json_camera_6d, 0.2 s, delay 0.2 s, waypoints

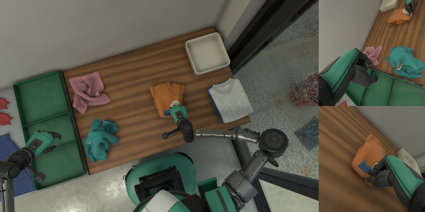R 76 42 1144, -2 8 100, -31 -95 7, 0, tips 13 39 125, 20 52 126, 3 51 126, -12 47 121, -28 49 109. L -432 153 901, 1 16 99, -46 88 -14, 14, tips 15 -26 124, 15 -67 126, 7 -44 75, -10 -40 66, -22 -40 59. Base. Camera 1164, 0 -17 -99
{"right": {"position": [0.076, 0.042, 1.144], "rotation": [-0.952, 0.303, -0.048, -0.306, -0.949, 0.074], "gripper": 0.000, "thumb": [0.013, 0.039, 0.125], "index": [0.020, 0.052, 0.126], "middle": [0.003, 0.051, 0.126], "ring": [-0.012, 0.047, 0.121], "little": [-0.028, 0.049, 0.109]}, "left": {"position": [-0.432, 0.153, 0.901], "rotation": [0.889, 0.451, -0.081, -0.458, 0.877, -0.143], "gripper": 0.014, "thumb": [0.015, -0.026, 0.124], "index": [0.015, -0.067, 0.126], "middle": [0.007, -0.044, 0.075], "ring": [-0.010, -0.040, 0.066], "little": [-0.022, -0.040, 0.059]}, "base": [0.000, 0.000, 0.000]}

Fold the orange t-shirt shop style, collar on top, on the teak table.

{"right": {"position": [0.076, 0.045, 1.143], "rotation": [-0.952, 0.303, -0.048, -0.306, -0.949, 0.074], "gripper": 0.000, "thumb": [0.016, 0.041, 0.122], "index": [0.021, 0.058, 0.126], "middle": [0.004, 0.059, 0.125], "ring": [-0.013, 0.058, 0.122], "little": [-0.029, 0.061, 0.110]}, "left": {"position": [-0.432, 0.154, 0.901], "rotation": [0.882, 0.464, -0.083, -0.471, 0.870, -0.144], "gripper": 0.015, "thumb": [0.015, -0.026, 0.125], "index": [0.015, -0.067, 0.126], "middle": [0.007, -0.044, 0.075], "ring": [-0.010, -0.040, 0.066], "little": [-0.021, -0.040, 0.059]}, "base": [0.000, 0.000, 0.000]}
